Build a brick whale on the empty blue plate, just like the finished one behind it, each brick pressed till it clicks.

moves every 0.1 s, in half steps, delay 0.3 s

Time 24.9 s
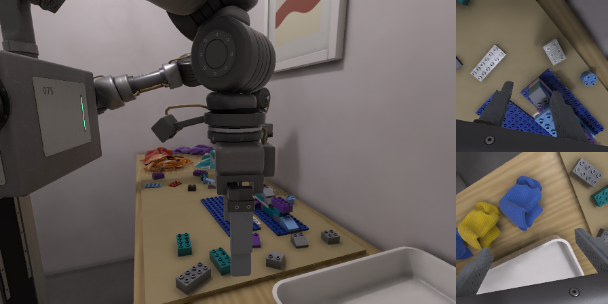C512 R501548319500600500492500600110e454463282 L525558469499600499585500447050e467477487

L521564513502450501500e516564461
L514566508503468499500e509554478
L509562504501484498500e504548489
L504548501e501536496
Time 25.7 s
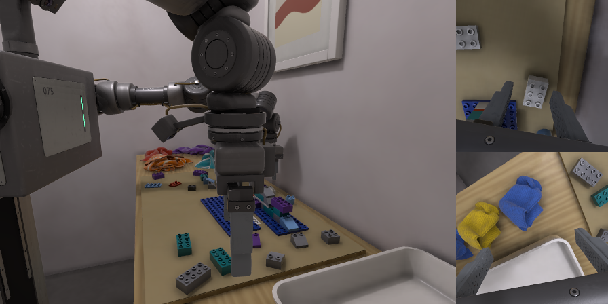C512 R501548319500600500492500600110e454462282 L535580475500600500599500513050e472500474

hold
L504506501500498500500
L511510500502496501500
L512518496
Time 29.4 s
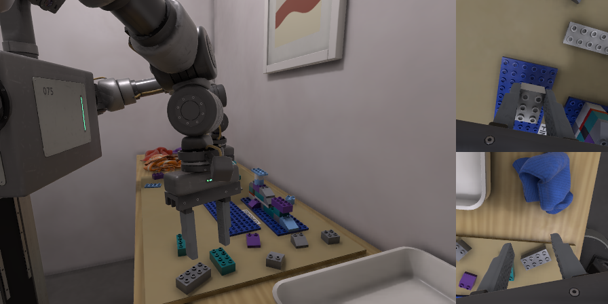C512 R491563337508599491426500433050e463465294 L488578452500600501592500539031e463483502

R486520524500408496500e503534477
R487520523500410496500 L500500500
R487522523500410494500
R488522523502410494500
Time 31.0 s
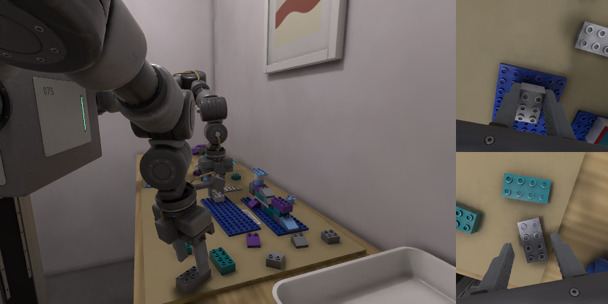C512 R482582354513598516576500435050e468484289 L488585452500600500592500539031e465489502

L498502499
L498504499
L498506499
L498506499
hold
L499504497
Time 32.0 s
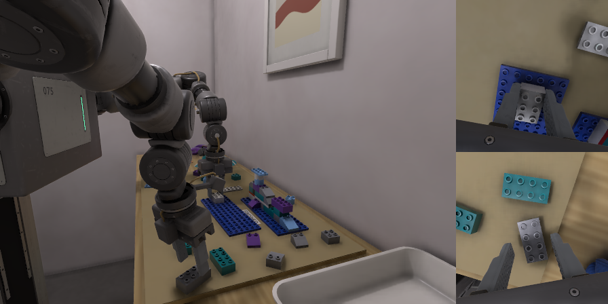C512 R482582354513598516576500435050e468484289 L487586452500600500592500539031e465490501

L500524500
hold
L500526500
hold
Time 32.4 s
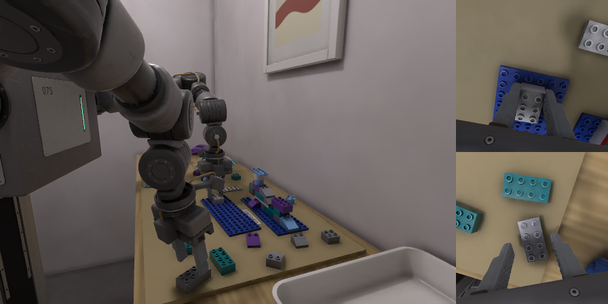C512 R481582353514598516576500435050e468484289 L487587452500600500592500539031e465491501

hold
R504516500500498500500 L500514500
R503532499 L500504500
R503536499 L500500500
R500526500
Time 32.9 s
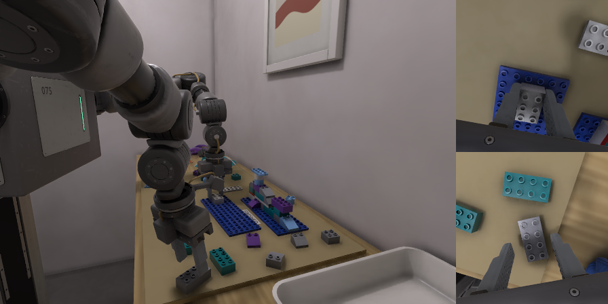C512 R481582353514598516576500435050e468484289 L487587452500600500592500539031e465491501

R500514500
hold
hold
R500500500500500500460 L500500500500500500519
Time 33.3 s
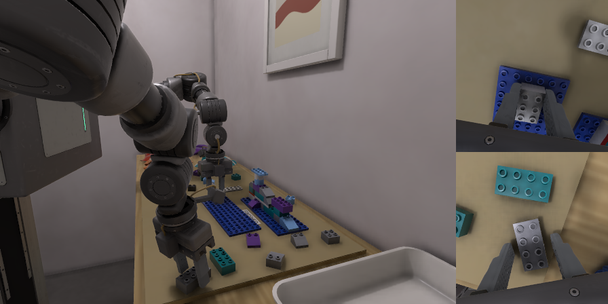C512 R481589353513598516576500435050e469489289 L487587452500600500592500539031e465491501

R499500502500500500460
R499500502500500500460
R498498499500500500467
hold
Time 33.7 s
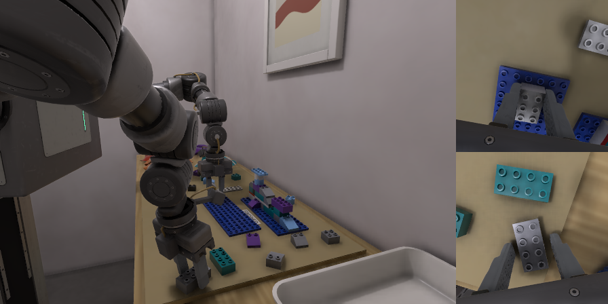C512 R482589353514598516576500435040e469490289 L487587452500600500592500539034e465491501

R500500500
hold
hold
hold
hold
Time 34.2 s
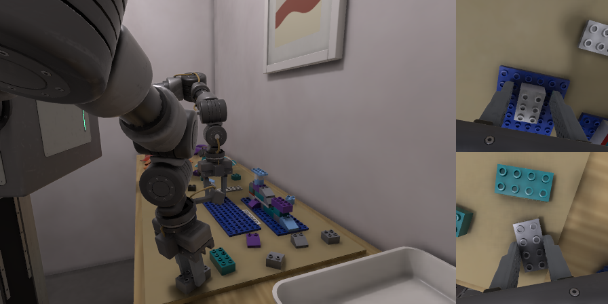C512 R481589353513598516576500435030e469489289 L487587452500600500592500539050e465491501

hold
R499480502 L497480501
R501460507500498500500 L493462508e490468513
R504442532500496500500 L471452529498504499500e476458538
R508440561500490500500 L444456553496510499500
R513454591500476500500e529458583 L429470575492528499500
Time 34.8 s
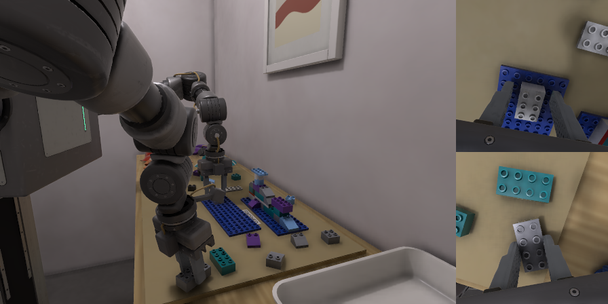C512 R482586354513598516576500436030e469489289 L487585452500600500592500539050e465490502

R517478608500462500500 L424488581490544498500
R518496611500452500500 L422498581487556499500
R519504609500446500500 L421500578485564500500
R517504608500444500500 L421502578484566502500
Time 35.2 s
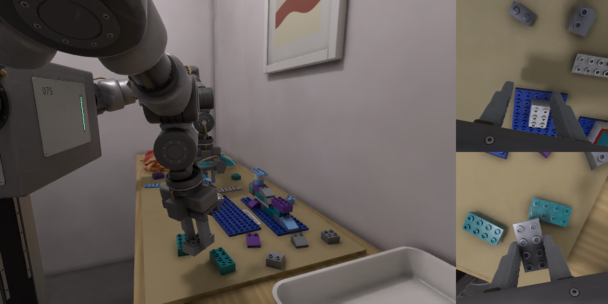C512 R483576367511598517584500445030e471480299 L476577463501600496597500526050e457483515

R516504610500444500500e522504601 L420502580484564502500
R517504613503444499500e515502601 L420504580488556504500
R518506611503446499500 L424508577490544504500
R517506606501446498500 L434514566494528504500
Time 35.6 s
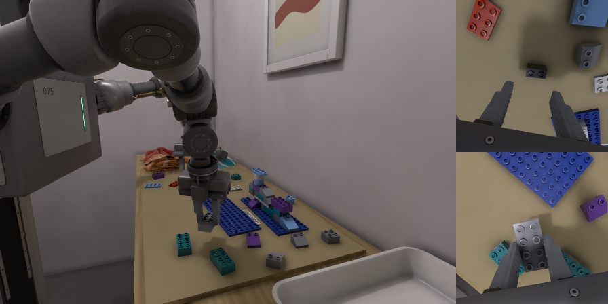C512 R487577390504598520598500480030e478480319 L459577479497599486598500482050e439486537

R517506608500448500500 L443518557497514501500
R516508610500456500500 L464524535500506500500
R517512608501466498500 L482526517
R515520592501480498500 L498516506
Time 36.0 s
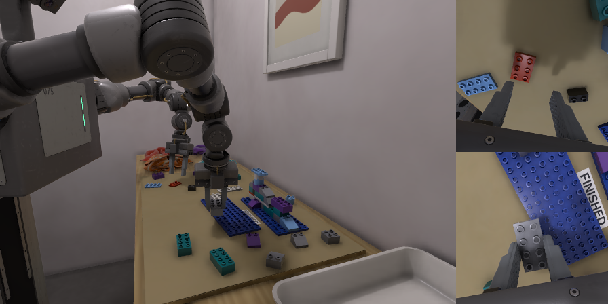C512 R490578412496598520598500519030e480481341 L445579494491598481590500457050e418491552

R510526575 L500506500
R505528547 Le503494497
R500526522501500498500
R498522506
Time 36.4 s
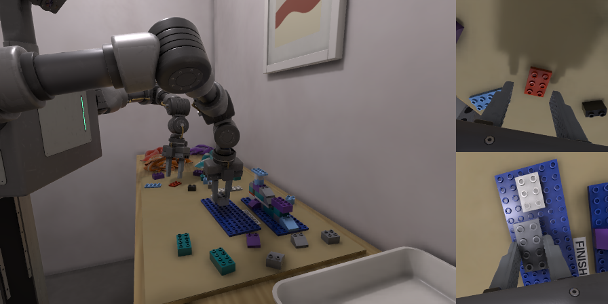C512 R493581433491598519592501539030e477485364 L441583497491598481589500455050e412495555

hold
hold
hold
hold
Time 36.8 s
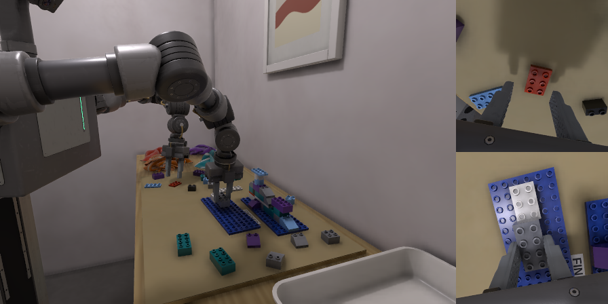C512 R493584437492598520592499539031e475489371 L441583497491598482589500455050e412494555

hold
R499512504497500501500
R501512507
hold
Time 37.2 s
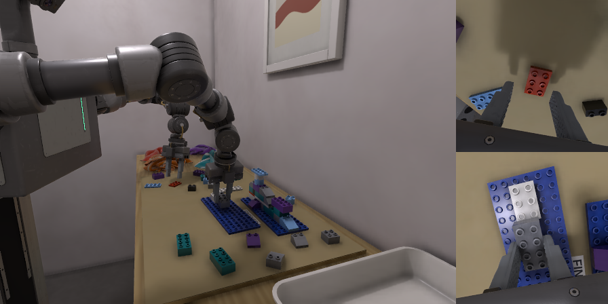C512 R493584438492598520592500539030e475490371 L441583497491598482589500455050e412494555

R501512503
R500514500
R500516500
R500516500
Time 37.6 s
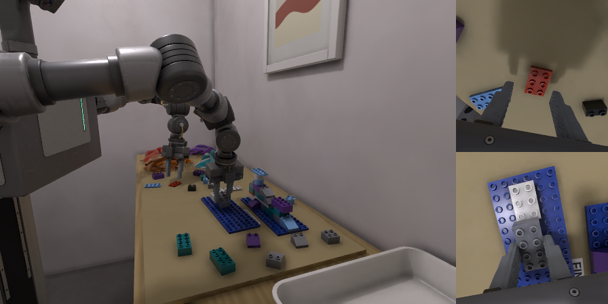C512 R493584439491598520592500540030e475490373 L441583497491598482589500455050e412494555

R501516503
R501526503
R499536502
R499546502
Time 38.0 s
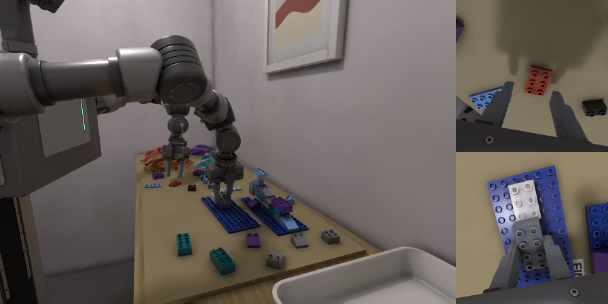C512 R493585439491598520592500540031e475491373 L441583497491598482589500455050e412494555

R499556502497500501500
R500550500
hold
hold
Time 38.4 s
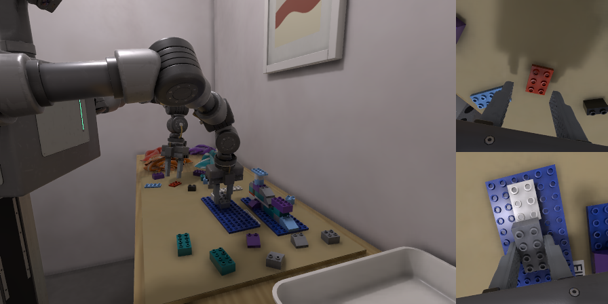C512 R493587439492598520592500540032e474492374 L440583497491598482589500455050e412494555

R498522499
R500514500
R499512502
R500510504
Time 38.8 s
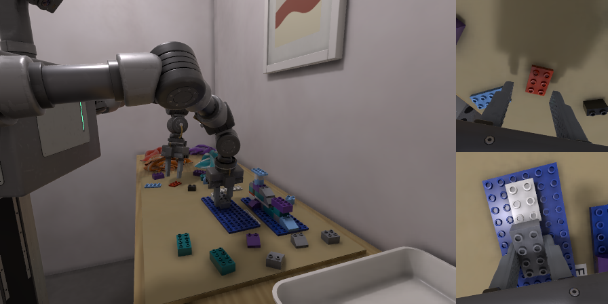C512 R493588439491598519592500540031e474493374 L440583497491598482589500455050e412494555

R503512510
R503514510
R499520502
R498528495
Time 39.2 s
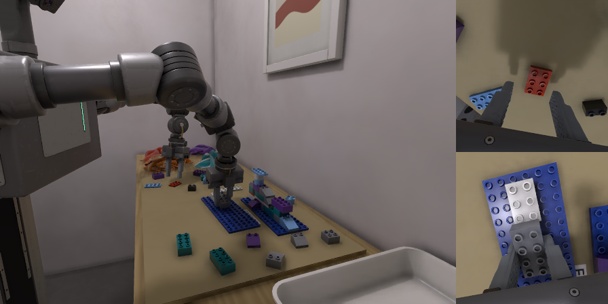C512 R493588440491598519592500540031e474493375 L441583497491598482589500455050e412494555

R498536495
R498544495
hold
R498546495
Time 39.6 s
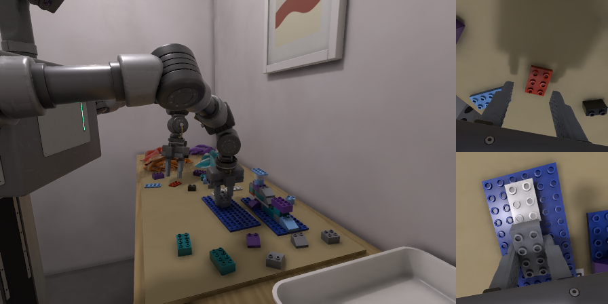C512 R494588441491598519592500540031e474494376 L441583497491598482589500455050e412494555

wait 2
R498528495
R497514497497500501500
R498512499
R499510504
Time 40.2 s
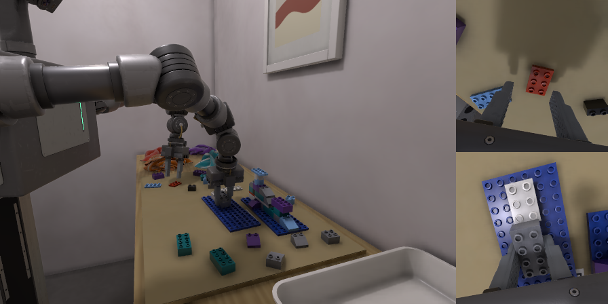C512 R494588441491598519592500540031e473494376 L440583497491598482589500455050e412494555

R500512506
R501514509
R500522500
R499530493
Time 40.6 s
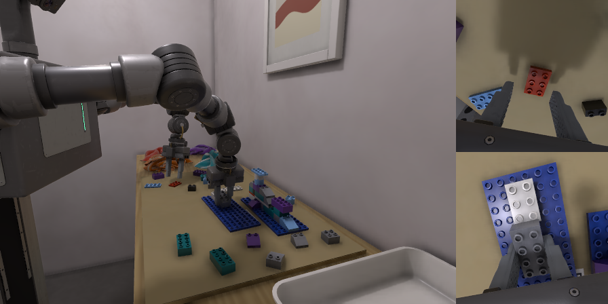C512 R494588441491598519591500540031e473493376 L441583497491598482589500455050e412494555

R499538491
R499544493
R499546493
hold
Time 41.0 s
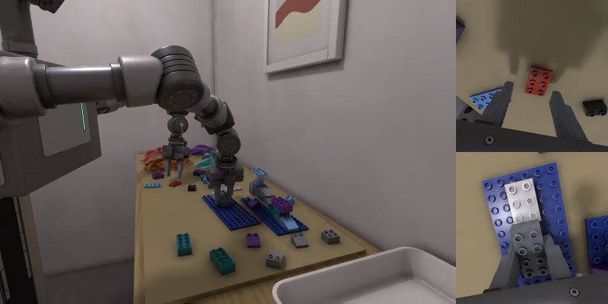C512 R494588443491598519591500541031e473494378 L441583497491598481589500455050e412494555

hold
R498530495
R498514495
R502512490
R507510481
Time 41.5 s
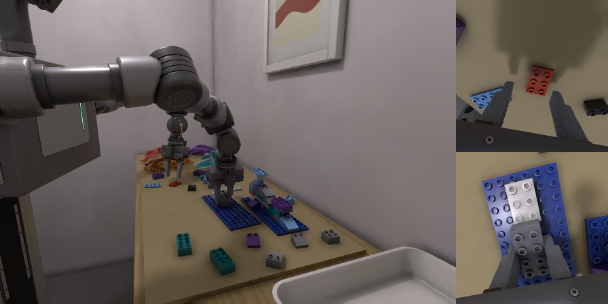C512 R494588443491598519591500541031e473494378 L440583497491598482589500455050e412494555

R515512474
R514514476
R505520487
R496528500
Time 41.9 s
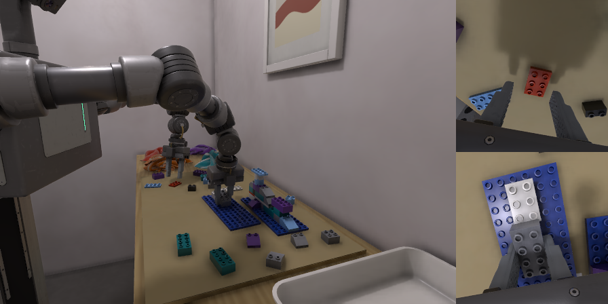C512 R494588442491598519591500541031e473494377 L441583497491598481589500455050e412494555

R494536504
R494544504
hold
R494546504
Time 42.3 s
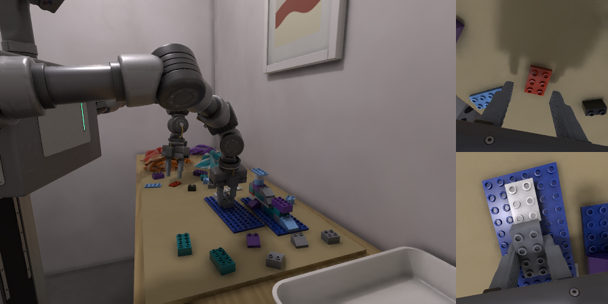C512 R496588440492598519591500541031e474494376 L441583497491598482589500455050e412494555

hold
hold
R494528504
R495514502
R496510505
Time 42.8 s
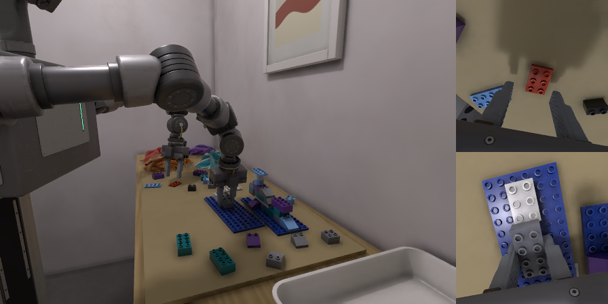C512 R496588440492598519591500541031e473494376 L440583497491598482589500455050e412494555

R496510509
R499512508
R500514504
R501520498
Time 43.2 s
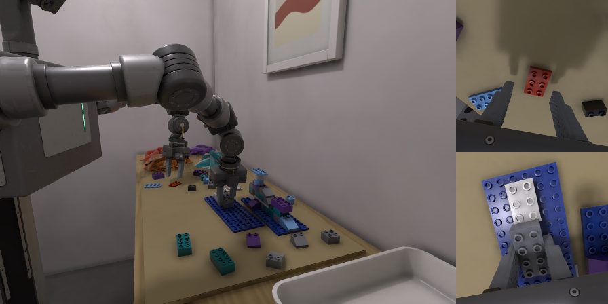C512 R496588441491598519591500541031e474493376 L441583497491598481589500455050e412494555

R499528497
R499536497
R499544497
hold
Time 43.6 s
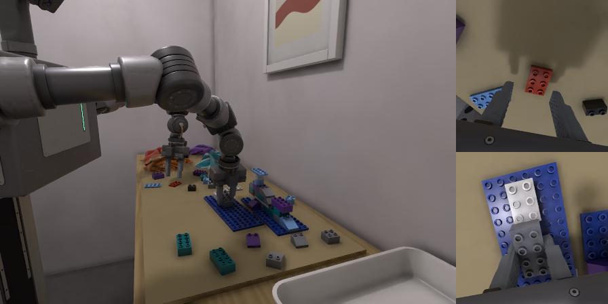C512 R496588442491598519591500541031e473494378 L441583497491598482589500455050e412494555

hold
hold
R499528497
R499514497
R503510493499500502500
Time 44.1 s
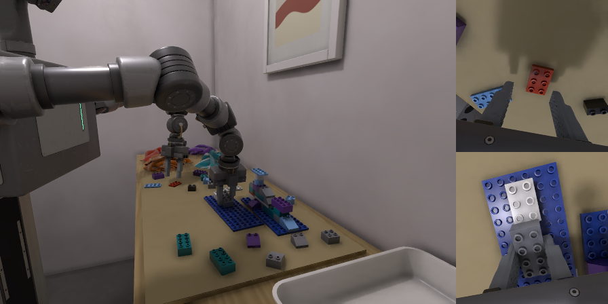C512 R496588442492598519591500541031e473495378 L440583497491598482589500455050e412494555

R509510484
R513512477
R513514477
R505520487
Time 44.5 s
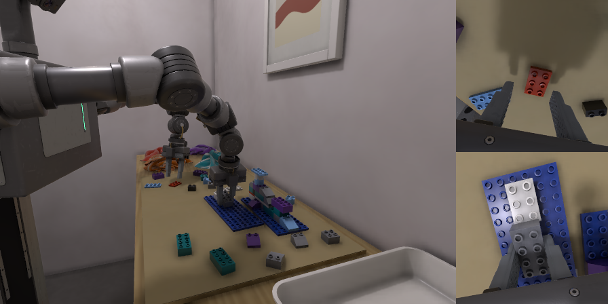C512 R496588442491598519591500541031e473494378 L441583497491598481589500455050e412494555

R496528499
R495536502
R494544504
hold
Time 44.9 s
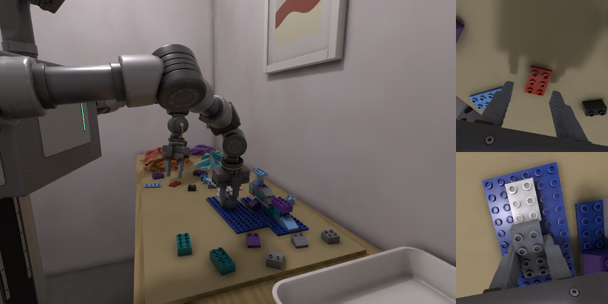C512 R498588439491598519591500541031e474494376 L441583497491598482589500455050e412494555

hold
hold
R496524500
R497508501497500501500
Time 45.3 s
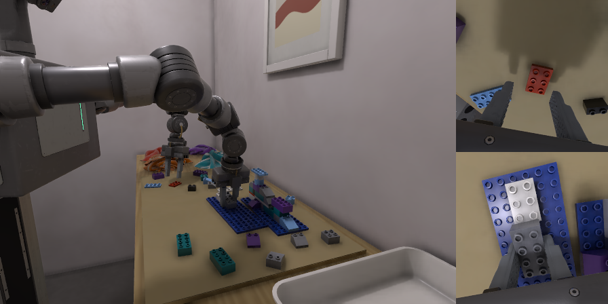C512 R498588439492598519591500541031e473494377 L440583497491598482589500455050e412494555

R497502501
R497502501500500500511
hold
hold
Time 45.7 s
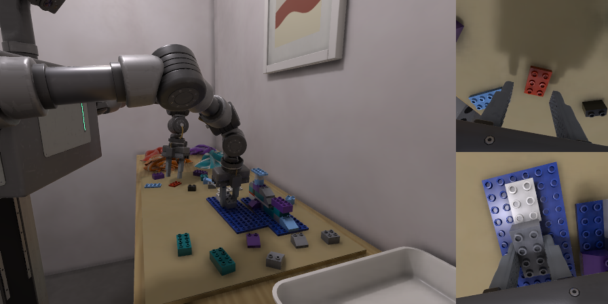C512 R498588439491598518591500541031e474494376 L441584497491598481589500455050e412494555

hold
R501500498
R501492496
R500484496
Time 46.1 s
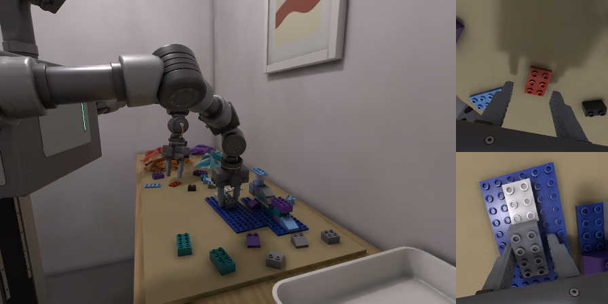C512 R498588439492598519591500541042e474493376 L441583497491598481589500455050e412494555

R500482496502500501500
R501486498504500501500
hold
R500498500
hold
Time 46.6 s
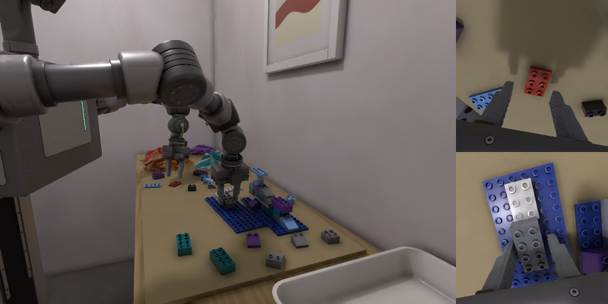C512 R498586439491598519591500541042e474492375 L441583497491598481589500455050e412494555

hold
R497502501514500508500
R497504501529500514500
R501504498536500517500
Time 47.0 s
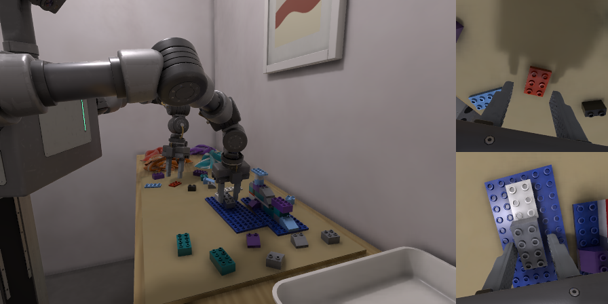C512 R498585439491598520591500541042e474491374 L441583497491598481589500455050e412494555

R500504500539498516500
R497502501535498514500
R496502500530500512500
R497500501519500507500
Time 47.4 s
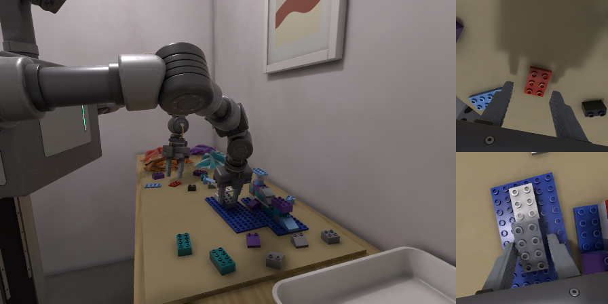C512 R498585439482591538591501541042e478495364 L441583497491598481589500455050e412494555

hold
hold
hold
R500502500500500500460
